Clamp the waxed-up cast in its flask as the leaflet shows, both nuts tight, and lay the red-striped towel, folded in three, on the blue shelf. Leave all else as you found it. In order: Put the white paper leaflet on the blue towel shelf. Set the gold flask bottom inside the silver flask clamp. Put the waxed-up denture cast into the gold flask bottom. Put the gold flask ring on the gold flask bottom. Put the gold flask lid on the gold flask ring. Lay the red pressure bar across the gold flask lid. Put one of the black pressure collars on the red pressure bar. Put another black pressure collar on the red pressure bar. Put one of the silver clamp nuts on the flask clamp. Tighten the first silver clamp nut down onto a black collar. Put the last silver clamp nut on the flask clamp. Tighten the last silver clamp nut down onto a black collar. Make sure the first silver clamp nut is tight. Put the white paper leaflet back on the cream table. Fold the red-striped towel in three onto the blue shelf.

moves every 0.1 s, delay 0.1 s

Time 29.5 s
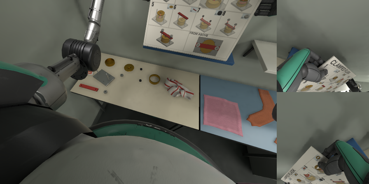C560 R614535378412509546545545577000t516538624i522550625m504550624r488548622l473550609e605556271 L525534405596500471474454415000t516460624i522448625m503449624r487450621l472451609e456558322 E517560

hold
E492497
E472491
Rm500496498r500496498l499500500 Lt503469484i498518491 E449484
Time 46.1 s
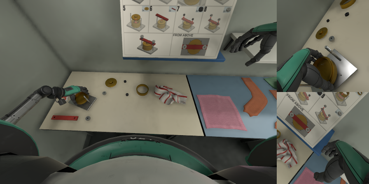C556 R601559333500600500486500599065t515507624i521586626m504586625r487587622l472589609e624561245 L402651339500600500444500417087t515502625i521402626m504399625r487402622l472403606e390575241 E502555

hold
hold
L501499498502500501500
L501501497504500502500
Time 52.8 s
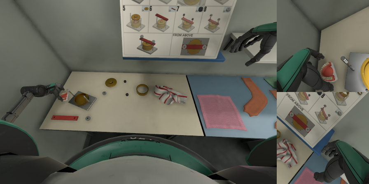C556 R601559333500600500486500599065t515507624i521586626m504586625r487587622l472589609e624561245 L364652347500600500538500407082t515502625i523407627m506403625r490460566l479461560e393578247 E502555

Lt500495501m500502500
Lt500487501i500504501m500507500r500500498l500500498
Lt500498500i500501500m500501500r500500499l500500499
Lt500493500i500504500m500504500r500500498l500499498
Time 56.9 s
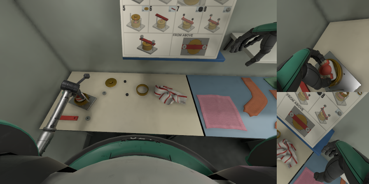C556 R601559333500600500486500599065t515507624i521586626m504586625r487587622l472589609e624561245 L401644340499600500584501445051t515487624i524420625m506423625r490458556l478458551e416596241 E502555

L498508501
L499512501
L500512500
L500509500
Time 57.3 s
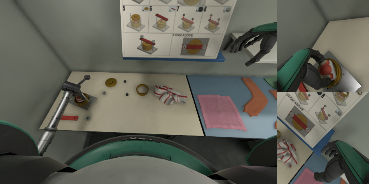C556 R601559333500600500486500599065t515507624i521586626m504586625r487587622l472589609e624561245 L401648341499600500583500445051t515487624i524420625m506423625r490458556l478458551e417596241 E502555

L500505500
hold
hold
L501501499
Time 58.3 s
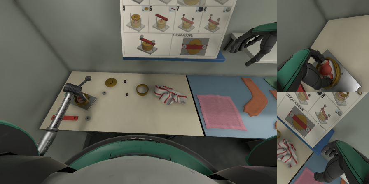C556 R601559333500600500486500599065t515507624i521586626m504586625r487587622l472589609e624561245 L401650341499600500584501445052t515487624i524420625m506421626r490458556l478458551e418597241 E502555

Lt500504500i500496500m500497500
Lt500506500i500494500m500496500
Lt500507500i500493500m500497500
Li501492500
Lt500508500i501491500m500498500
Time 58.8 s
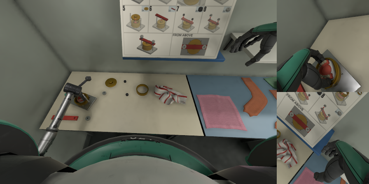C556 R601559333500600500486500599065t515507624i521586626m504586625r487587622l472589609e623561245 L401650341499600500584501445054t515488624i523419625m506418626r490458556l478458551e417597241 E502555

Lt500509500
Lt500510500i501490500m500498500
L500502500t500511500i501489500m500498500
Li501488500
Lt500512499
Lt500513499i502487499m500498500
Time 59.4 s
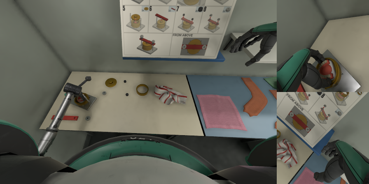C556 R601559333500600500486500599065t515507624i521586626m504586625r487587622l472589609e623561245 L401650341499600500584501445056t515488625i523418625m506417625r490458556l478458551e417597241 E502555

Lt500514499i502486499
Lt500515499
L500497500i502486499
L500487500t499516498i502485498
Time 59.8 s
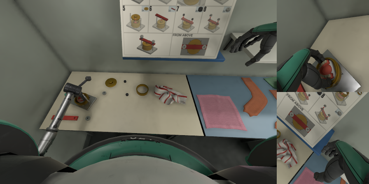C556 R601559333500600500486500599065t515507624i521586626m504586625r487587622l472589609e623561245 L401650341499600500584501445056t516488624i523418625m506417625r490458556l478458551e417597241 E502555

L504482511499505499500t500515498i502491499m500501500
L511482530500513500500t500495500i499507501m500499500r500500503l500502504
L522489544500521500500t500489501i499511501m500500499r500501503l500501503e494493532
L532496549500526500500t500489502m500499500r500502507l501502506
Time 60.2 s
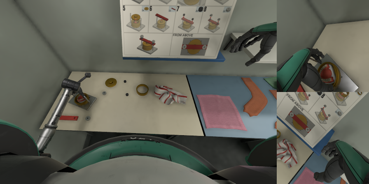C556 R601559333500600500486500599065t515507624i521586626m504586625r487587622l472589609e624561245 L403644347500600500579500438077t515502623i525406624m506416625r490458556l478459551e416596245 E502555

L542500539500529500500t500494501i499505500m500501500r500500504l501500503
L554503520501530500500r500501503l500500503
L562505503501529499500r500500502l500500502
L565506493500528499500t500499500r500500502
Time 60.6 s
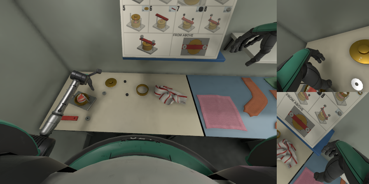C556 R601559333500600500486500599065t515507624i521586626m504586625r487587622l472589609e624561245 L420644362499600499548500412061t515492625i524416625m506416625r490459562l478460557e416594256 E502555

L565506490500527499500r500500502
L564507490500526499500r500500502l501500501
L564507491500526499500
L564506492500526499500l500500501
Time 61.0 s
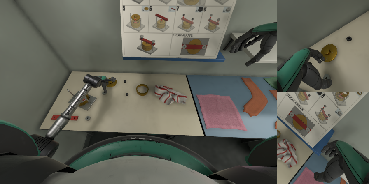C556 R601559333500600500486500599065t515507624i521586626m504586625r487587622l472589609e624561245 L447646359499600499510500401060t515491625i523416625m506416625r490460565l478460558e419595255 E502555

L564505493500526500500r500500501
L564504497500527500500
L564502501500527499500
L564501506500526499500
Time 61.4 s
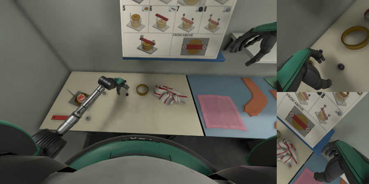C556 R601559333500600500486500599065t515507624i521586626m504586625r487587622l472589609e624561245 L474649357499600500472499404060t515491625i523416625m506416625r490460566l478460559e424596261 E502555

L563501509500526499500
L561500510500525499500
L551499509500521499500
L537499507500515499500
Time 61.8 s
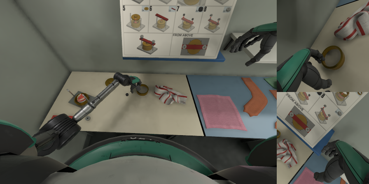C556 R601559333500600500486500599065t515507624i521586626m504586625r487587622l472589609e624561245 L500649360499600500438499421060t515491625i523416625m506416625r490460566l478460559e435593274 E502555

L522499504500509499500
hold
L501500500
hold
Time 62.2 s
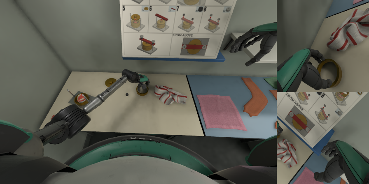C556 R601559333500600500486500599065t515507624i521586626m504586625r487587622l472589609e623561245 L511649362500600500427499432060t515491625i523416625m506416625r490460566l478460559e442590280 E502555

hold
Lt500501500i500497500m500499500
Lt500512500i500485498m500491499r500501505l501501501
Lt500529495i499473493m499479496r498491529l501501516
Lt500539486i498464486m498463488r495457547l497480541
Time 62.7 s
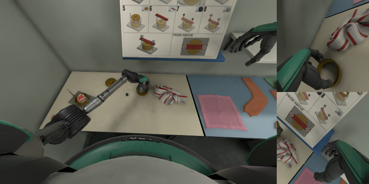C556 R601559333500600500486500599065t515507624i521586626m504586625r487587622l472589609e623561245 L511649362500600500427500432066t515493625i524412625m506414625r490460567l478461560e442590280 E502555

Lt501533482i498469484m498465485r494425537l492437539
Lt499519486i498480488m499477489r497425513l489416508
Lt500507492m499488493r502452494l493435485
Li500497498m500495497r503478491l499473483
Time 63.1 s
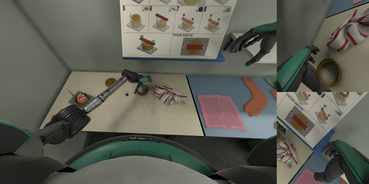C556 R601559333500600500486500599065t515507624i521586626m504586625r487587622l472589609e624561245 L511649362500600500427500432096t516534609i521373609m504375611r484394615l471406605e442590280 E502555

Lt500501499r502489494l501493492
L500504500t500495505i500506505m500507506r501504504l503506506
L500513500t500489509i500512510m500513510r500511509l502508508
L501519501t500489509i500513510m500513510r500512509l502507507
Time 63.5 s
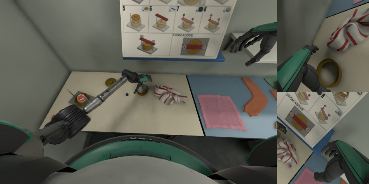C556 R601559333500600500486500599065t515507624i521586626m504586625r487587622l472589609e624561245 L511650362500600500427500432096t515535607i521371608m504371610r487372607l470379587e442590280 E502555

L500520501t500490507i500512509
L500515501t500494504i500506504m500505504r500504503l500503503
L500508500t500496502i500504502m500504502r500503502l500503503
Lt500498502i500502501m500501500l500503503
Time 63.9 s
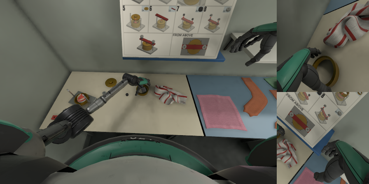C556 R601559333500600500486500599065t515507624i521586626m504586625r487587622l472589609e623561245 L511657362500600499427500432096t515523617i521386620m504384620r487384616l472386595e445590280 E502555

Lt500503498i500503501m500502500
Lt500505497i500500501
Lt500497501i500505503m500506504r500506504l500506504
Lt500489506i500510505m500511505r500511504l500510506
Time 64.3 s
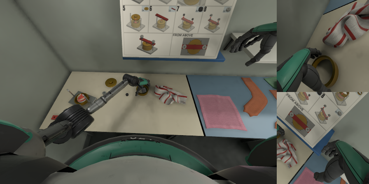C556 R601559333500600500486500599065t515507624i521586626m504586625r487587622l472589609e624561245 L511658362500600500427500432096t515523617i521388621m504387621r488386617l472389597e445590280 E502555

Li500515504m500511504r500512504l500512508
Lt500492504i500512503m500511502r500511501
Lt500491502i500498499m500511500r500511500
Lt500494502i500497500m499500500r500506500l500503501
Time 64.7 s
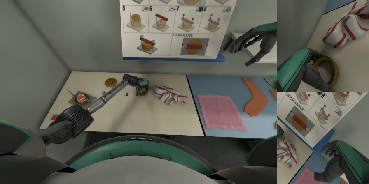C556 R601559333500600500486500599065t515507624i521586626m504586625r487587622l472589609e624561245 L511658362500600500427500432096t515513623i521401625m504399626r488399622l472401605e445590280 E502555

Lt500484504i500510502m500501500l500502501
Lt500469504i500521503m500507501
Lt501456502i499526502m501513500r500501500
Li499522502r500508501
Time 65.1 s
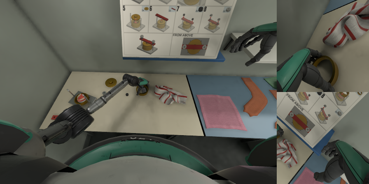C556 R601559333500600500486500599065t515507624i521586626m504586625r487587622l472589609e624561245 L511658362500600500427500432094t515509624i521401626m504400626r488404621l472404606e445590280 E502555

Lt501458501i499525501m501516500l500502501
L500500500i499526501m501517500r501509501
hold
Lt499460501
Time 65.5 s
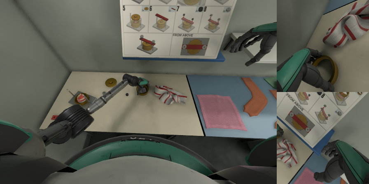C556 R601559333500600500486500599065t515507624i521586626m504586625r487587622l472589609e624561245 L511658362500600500427500432090t516505625i522401625m504400626r487405622l472405607e445590280 E502555

hold
L499494500
L498484500
L489474498
L472470494
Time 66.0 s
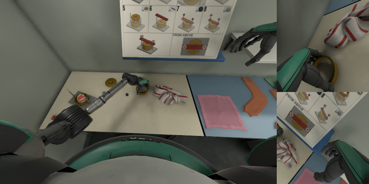C556 R601559333500600500486500599065t515507624i521586626m504586625r487587622l472589609e623561245 L511654362500600500427500432090t516506625i522402625m504401626r487405622l472406607e444590280 E502555

L456471491
L448474490e452497486
L444478490
L443481491500499500500
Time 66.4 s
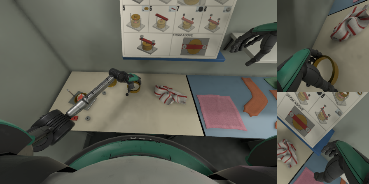C556 R601559333500600500486500599065t515507624i521586626m504586625r487587622l472589609e624561245 L492643358500600500427500431090t516506625i522402625m504401626r487405622l472406607e428590275 E502555

L443485494500497500500
L442490498500495500500
L441495502499493500500
L441500505499491501500t498460501i497525501
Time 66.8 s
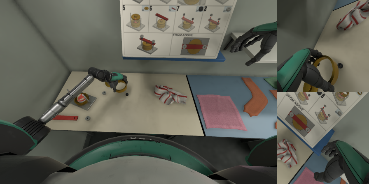C556 R601559333500600500486500599065t515507624i521586626m504586625r487587622l472589609e624561245 L468638356500600501431501428090t516506625i522402625m504401626r487405622l472406607e411586267 E502555

L441503508500489501500
L442505509500489500500
L442505509500489500500
L442505509500489501500
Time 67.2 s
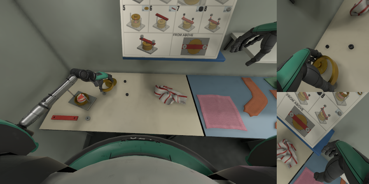C556 R601559333500600500486500599065t515507624i521586626m504586625r487587622l472589609e624561245 L443640359500600500443500418090t516506625i521402625m504401626r487405622l472406607e402582262 E502555

L442505508500488501500
L442505505500488500500
L446504494500490500500
L451502478500493501500
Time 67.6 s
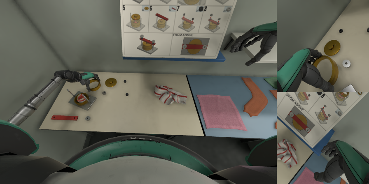C556 R601559333500600500486500599065t515507624i521586626m504586625r487587622l472589609e624561245 L419643362501600500458500409090t515506625i521402625m504401626r487405622l472406607e398579260 E502555

L461502462500495501500
L472500452t497460501r502507500
L484500456
L491502469
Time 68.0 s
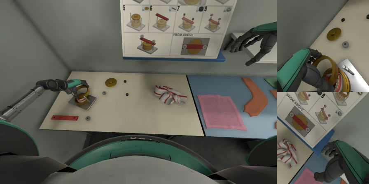C556 R601559333500600500486500599065t515507624i521586626m504586625r487587622l472589609e624561245 L404644346500600500463500407090t515506625i521402625m504401626r487405622l472406607e388572246 E502555

L496503484
L498502494
hold
L500499500
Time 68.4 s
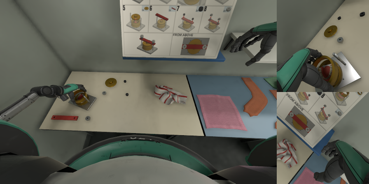C556 R601559333500600500486500599065t515507624i521586626m504586625r487587622l472589609e624561245 L402645339500600500463500407090t514506625i521402625m504401626r487405622l472406607e385567239 E502555

Lt499461502
L501501499
L501507499501500501500
L500511499
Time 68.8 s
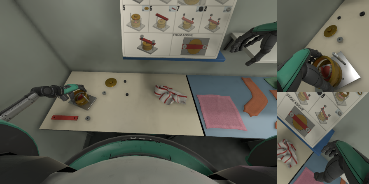C556 R601559333500600500486500599065t515507624i521586626m504586625r487587622l472589609e624561245 L402646339500600500463500407091t514507624i521402625m504401626r487405622l472406607e385568240 E502555

L500510500501500501500
L500505500
hold
L500501499
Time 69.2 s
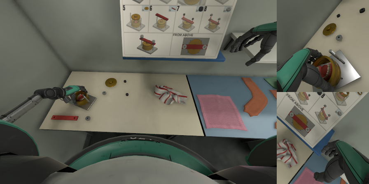C556 R601559333500600500486500599065t515507624i521586626m504586625r487587622l472589609e624561245 L402649340498600501463500407091t514507624i521402625m504401626r487405622l472406607e386570240 E502555

Lt500461502m502516500
hold
L500502500t500480503i499512501m501508500r501504500
Lt500501500i499500500m499500500r499500500
L500502499t500501500i500499500m500499500r500499500l500499500
Lt500501500i500498500m500498500r500498500l500498499
Lt500499500i500498500m500498500r501497500l500498499
Lt500501500i500499501m500497500r500497500l500497499
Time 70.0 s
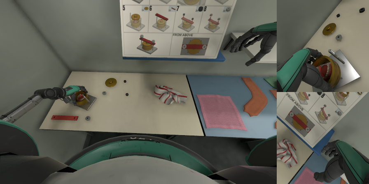C556 R601559333500600500486500599065t515507624i521586626m504586625r487587622l472589609e624561245 L402649340498600501463500407096t514511623i521400625m504399626r487404622l472406607e386570240 E502555

Lt500506497i500491497m500493498r500490499l500492496
Lt501507496i500491497r500489498l500489494
Lt501506496i499493497l500493496
Lt501501499m500498499l500494496
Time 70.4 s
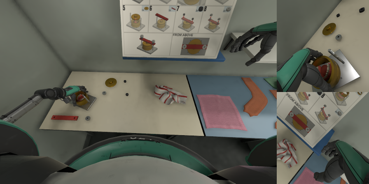C556 R601559333500600500486500599065t515507624i521586626m504586625r487587622l472589609e624561245 L402650339498600501463500407096t514517621i521393624m504393624r487394621l472399604e386570240 E502555

Lt500498501i500499499r500498500
Li500501500
hold
Lt500499500i500496498
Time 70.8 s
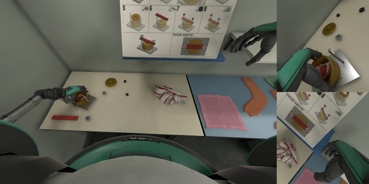C556 R601559333500600500486500599065t515507624i521586626m504586625r487587622l472589609e624561245 L402650339498600501463500407096t515516621i521392623m504391623r487390620l472393600e386570240 E502555

Li501494497
Li501493497
Li500497498
Li500499499
L500494500
L500484500i500496498
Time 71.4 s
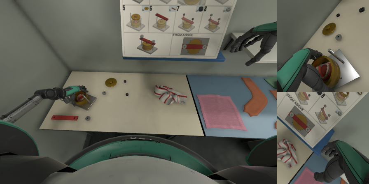C556 R601559333500600500486500599065t515507624i521586626m504586625r487587622l472589609e624561245 L402650339498600501463500407096t515515621i521393624m504391623r487390620l472393600e386570240 E502555

L506472506i500497498
L517464517500499499500
L528462527
L537466535499498499500
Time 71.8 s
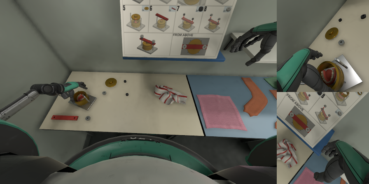C556 R601559333500600500486500599065t515507624i521586626m504586625r487587622l472589609e624561245 L405640343499600501464501407096t515515621i521395624m504391623r487390620l472393600e384567241 E502555

L542478541499497499500
L545495544
L545511543500498500500
L544523542501498500500
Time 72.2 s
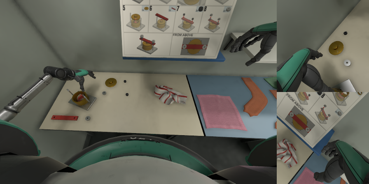C556 R601559333500600500486500599065t515507624i521586626m504586625r487587622l472589609e624561245 L422631359500600499466499406096t515515621i521395624m504391623r487390620l472393600e392575255 E502555

L542531539501497500500
L539536536
L532533530501498500500
L523525521
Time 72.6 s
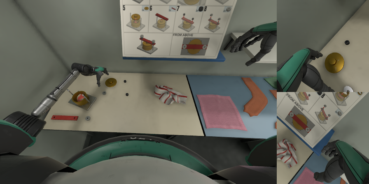C556 R601559333500600500486500599065t515507624i521586626m504586625r487587622l472589609e624561245 L439642376500600499469499405096t515515621i521395624m504391623r487390620l472393600e411583272 E502555

L513516512
hold
L500503500
hold
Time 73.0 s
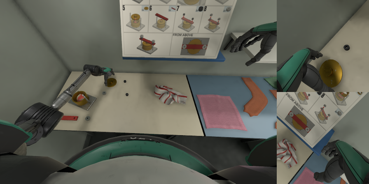C556 R601559333500600500486500599065t515507624i521586626m504586625r487587622l472589609e624561245 L446649382500600500470500404096t515515621i521395624m504391623r487390620l472393600e419584279 E502555

hold
hold
hold
Li501497498m501500500r500502500
Lt500499501i502498499m501501501r500521501l500508504
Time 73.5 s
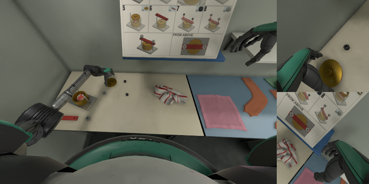C556 R601559333500600500486500599065t515507624i521586626m504586625r487587622l472589609e624561245 L446650382500600500470500404096t515515621i521395624m504391623r487390620l472393600e420584279 E502555

Lt500498502i502499500m502502502r501552489l503538507
Lt500497502i502498500r502565460l506563486
Lm502502501r502545449l507557459
Lr501519462l503530455
